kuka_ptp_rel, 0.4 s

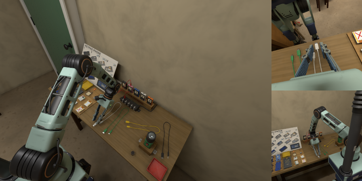R joints -26 59 -12 92 22 73 1, 347 157 41, -67 1 -74, 1 100 1, 29. Torso joints 419. Base. Camera 111 -299 867, 57 37 -73, 60 -79 7

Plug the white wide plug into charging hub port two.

PTP_REL {A1 0.14, A2 0.59, A3 0.13, A4 -0.08, A5 0.06, A6 -0.50, A7 -0.15}
